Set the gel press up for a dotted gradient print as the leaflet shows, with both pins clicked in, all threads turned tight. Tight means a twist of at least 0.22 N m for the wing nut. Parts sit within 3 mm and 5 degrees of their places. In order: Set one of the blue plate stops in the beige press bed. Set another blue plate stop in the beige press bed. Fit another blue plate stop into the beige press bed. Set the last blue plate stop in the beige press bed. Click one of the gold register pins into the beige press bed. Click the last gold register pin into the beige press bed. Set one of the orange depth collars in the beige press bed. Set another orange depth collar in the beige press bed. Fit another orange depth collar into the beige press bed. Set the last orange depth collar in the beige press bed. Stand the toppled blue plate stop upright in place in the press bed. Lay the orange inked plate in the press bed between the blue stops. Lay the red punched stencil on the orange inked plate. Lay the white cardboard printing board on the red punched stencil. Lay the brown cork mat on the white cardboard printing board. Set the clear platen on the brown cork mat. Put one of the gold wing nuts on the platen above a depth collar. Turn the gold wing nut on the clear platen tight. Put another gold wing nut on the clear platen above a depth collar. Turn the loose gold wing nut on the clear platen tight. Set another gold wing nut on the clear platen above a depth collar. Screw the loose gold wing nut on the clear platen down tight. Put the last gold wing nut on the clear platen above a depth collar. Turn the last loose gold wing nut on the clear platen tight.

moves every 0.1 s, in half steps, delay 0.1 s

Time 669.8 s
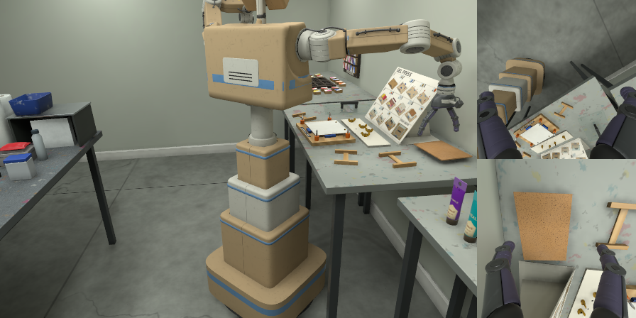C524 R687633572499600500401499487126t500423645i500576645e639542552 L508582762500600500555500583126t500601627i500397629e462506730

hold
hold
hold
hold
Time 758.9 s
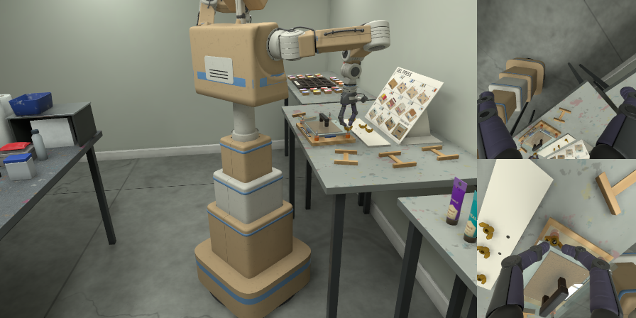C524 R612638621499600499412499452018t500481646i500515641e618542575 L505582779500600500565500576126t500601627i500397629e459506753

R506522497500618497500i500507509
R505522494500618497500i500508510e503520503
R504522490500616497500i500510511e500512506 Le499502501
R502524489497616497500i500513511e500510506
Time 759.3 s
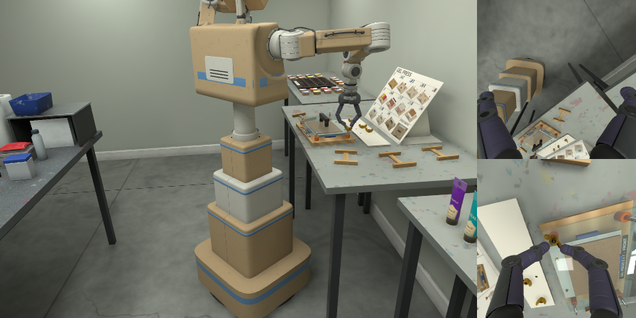C524 R612638623499600501405499532016t500481646i500513641e618544575 L505582779500600500565500576126t500601627i500397629e459505753

R502526489496618499500
R502526486496620499500i500516510
R501526484496618499500i500518510
R498528485496616502500i500520509
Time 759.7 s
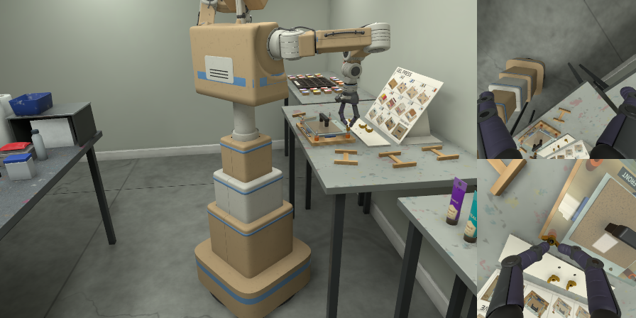C524 R613637623500600502457499590012t500481646i500510643e618544574 L505582779500600500565500576126t500601627i500397629e459505753

R497528483496616502500i500521509e502516510
R495528485497618503500i500523509
R491528486496618504500i500524509
R488514489496580504500i500525509
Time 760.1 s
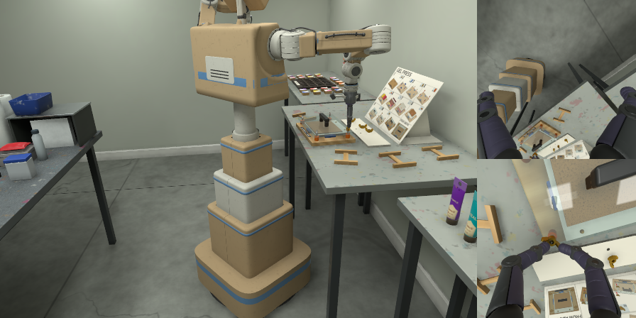C524 R614637623502600502535497594013t500481646i500511644e618545573 L505582779500600500565500576126t500601627i500397629e459506753

R487494491496518504500t500499501i500526509e502486510
R490488496497458503500i500525507e500476511
R496490499499414501500i500505500e499476513
R496494499499390501500i500488495
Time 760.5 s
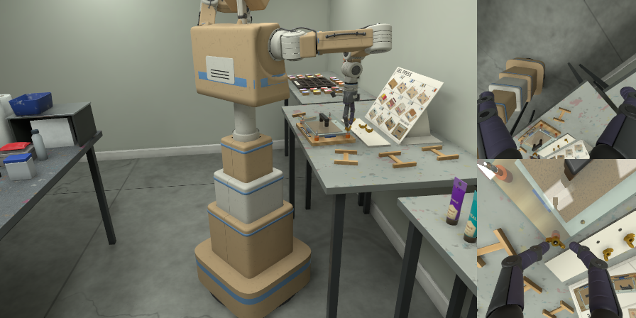C524 R613636621501600500553499585036t500480646i500533653e618544574 L506582779500600500565500576126t500601627i500397629e458506753

R497496497499382501500i500484495
R500496497499380501500
R500498497500382500500i500494498
R499498499500384500500e500494506
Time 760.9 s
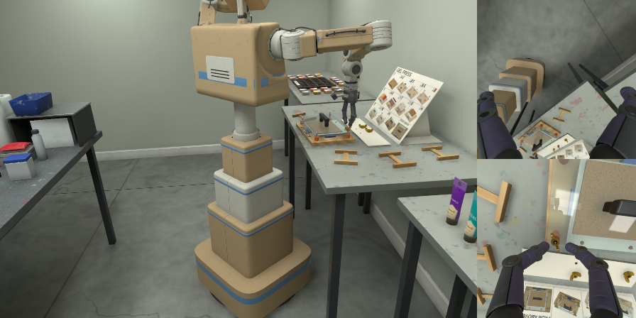C524 R613635621500600500475500597024t500480647i500521648e618541574 L505582779500600500565500576126t500601627i500397629e458506753

R499498499500382500500
R499496499500382500500
R499498499500384500500
R497498497500412500500
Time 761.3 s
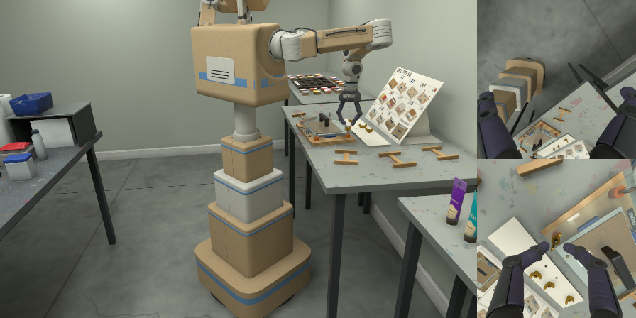C524 R613635621500600500412500547022t500480647i500519647e618540574 L505582779500600500565500576126t500601627i500397629e458506753

R499498499500454500500
hold
hold
R499498499501492499500
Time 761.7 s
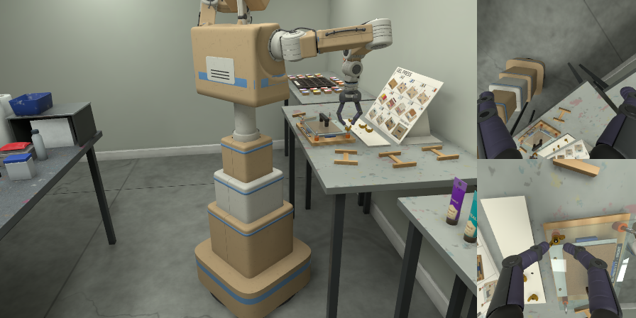C524 R613635621500600500400500509022t500480647i500519647e618540575 L506582779500600500565500576126t500601627i500397629e458506753

R499498499500454500500
R497498497500412500500
R499498499500388500500e500488508
R499502499500386500500
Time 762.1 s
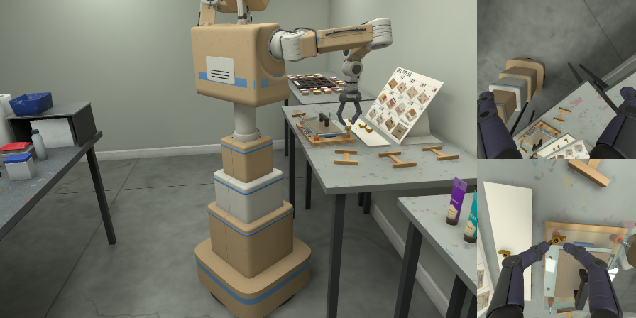C524 R613635621500600500402500479022t500480647i500519647e618540575 L506582779500600500565500576126t500601627i500397629e458506753

R499520499499414499500
R499536499500448500500
R500532497501516499500
R506528497501576499500i500502504
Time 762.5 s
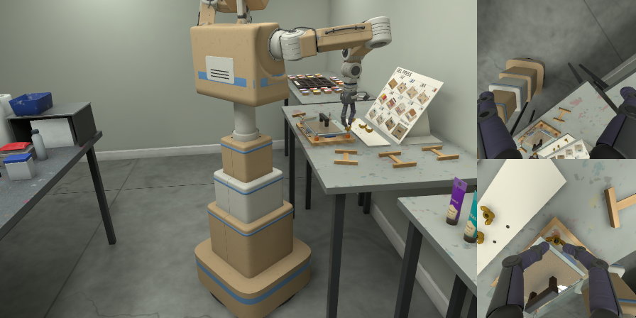C524 R612637621500600499433499426020t500480647i500517643e618539577 L505582779500600500565500576126t500601627i500397629e458506753

R507526498503608497500t500504498i500503504
R507524498503616497500t500508497i500498503e501520499 Le500500500
R506524497501618496500t500512496i500492501e503516500
R505522494500618497500e501518501
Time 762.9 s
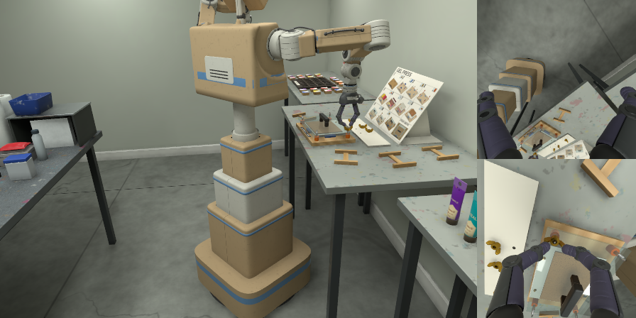C524 R612638622499600500402499478016t500483645i500516640e618542576 L505582779500600500565500576126t500601627i500397629e459506753

R505520491500618497500t500505498e501520499
R504516490500618497500i500497503e501518499
R502514491500618497500t500489503i500509507e501518501
R501514490499618499500t500489504i500511509e501518501
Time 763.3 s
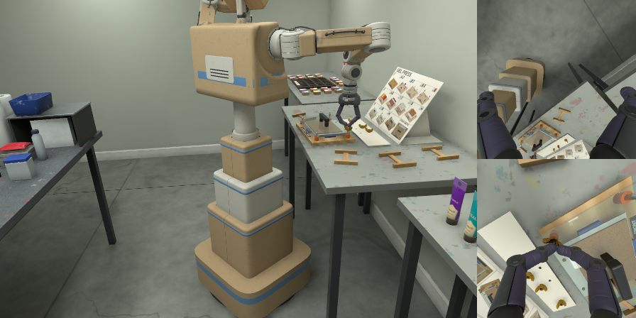C524 R612639622500600500417500556000t500492642i500507638e618544575 L505582779500600500565500576126t500601627i500397629e459505753

R501514490499618499500t500488504i500514510e500516500
R500514489497618500500t500488504i500517510e500516500
R498514487499616501500t500486504i500520511e500516500
R494516486499616501500t500485504i500523511e500518500
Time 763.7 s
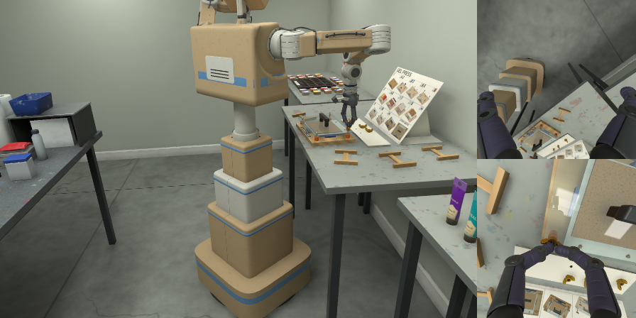C524 R613639623501600501484499599000t500488643i500505639e618545575 L505582779500600500565500576126t500601627i500397629e458505753

R491516486499618501500t500484505i500527512e500518503
R490512488497606503500t500483505i500531513e500516503
R487496491497556503500t500481505i500532512e502496504 Le508500500
R488480492497496503500t500479505i500535511e503474506
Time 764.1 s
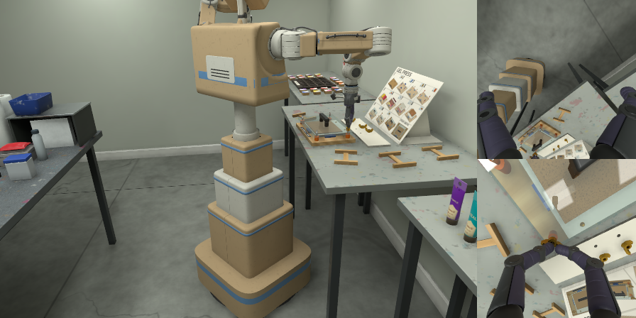C524 R614638622502600501558499582002t500488643i500506641e618547574 L506582779500600500565500576126t500601627i500397629e458505753

R493482496499438501500t500478505i500534508e502474504
R500492500500402500500t500491502i500529504e500484506
R499498499499386501500t500508499i500494498e500492508
R499496499500382500500t500512498i500481496
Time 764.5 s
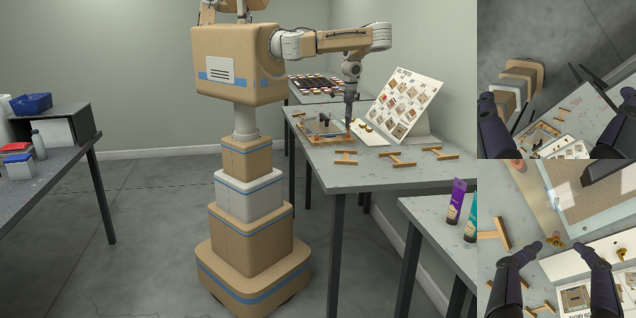C524 R613636621501600500530500595055t500468648i500540652e618543574 L505582779500600500565500576126t500601627i500397629e458506753

R497498497500382500500t500510498i500479496
R497498497500382500500t500505499i500487497e500490506
R499498499499380501500i500494498
R500498500500382500500
